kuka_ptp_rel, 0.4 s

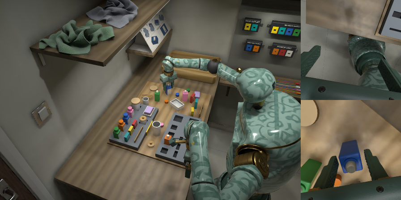R joints 98 43 -84 59 -130 111 23, 630 -383 69, 0 -1 -100, -67 -74 1, 50. L joints 145 70 -100 139 164 -122 112, 319 266 230, 0 0 -100, 0 -100 0, 110. Torso joints 237. Base. Camera 267 797 1058, 29 -68 -67, -93 -37 -3

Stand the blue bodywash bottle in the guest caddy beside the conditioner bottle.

R: PTP_REL {A1 -1.64, A2 -0.33, A3 2.79, A4 -0.54, A5 -2.19, A6 1.11, A7 -1.02}
R: GRIP(25.8)
L: PTP_REL {A1 -0.12, A2 -0.01, A3 -0.03, A4 -0.05, A5 -0.12, A6 0.04, A7 -0.08}
